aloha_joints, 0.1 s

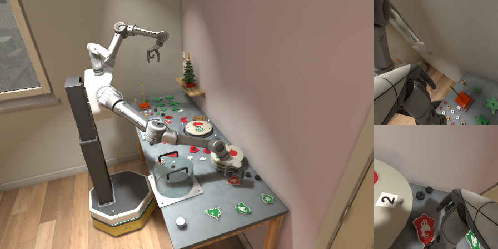R joints 43 68 -59 54 65 -38 43, 679 -740 856, -1 1 -100, 82 -57 -1, 54, tips 11 3 134, 16 99 136, 7 47 80, -11 44 72. L joints 133 70 -123 97 139 -115 -163, 509 392 1255, 0 0 -100, 94 -33 0, 43, tips 12 -10 134, 17 -91 136, 7 -47 80, -11 -43 71. Torso joints 752. Base. Camera 91 -1621 1845, 28 81 -52, 94 -35 -3
[2.320, 1.228, -2.152, 1.698, 2.419, -2.008, -2.837, 0.41, 0.012, -0.010, 0.134, 0.017, -0.091, 0.136, 0.007, -0.047, 0.080, -0.011, -0.043, 0.071, 0.752, 1.195, -1.036, 0.951, 1.134, -0.665, 0.744, 0.52, 0.011, 0.003, 0.134, 0.016, 0.099, 0.136, 0.007, 0.047, 0.080, -0.011, 0.044, 0.072, 0.752, 0.000, 0.000, 0.000]

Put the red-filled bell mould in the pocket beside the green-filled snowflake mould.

[2.320, 1.228, -2.153, 1.698, 2.420, -2.008, -2.836, 0.41, 0.012, -0.010, 0.134, 0.017, -0.090, 0.136, 0.007, -0.047, 0.080, -0.011, -0.044, 0.070, 0.756, 1.180, -1.041, 0.929, 1.106, -0.659, 0.764, 0.51, 0.011, 0.003, 0.134, 0.016, 0.098, 0.136, 0.007, 0.047, 0.080, -0.011, 0.044, 0.072, 0.752, 0.000, 0.000, 0.000]
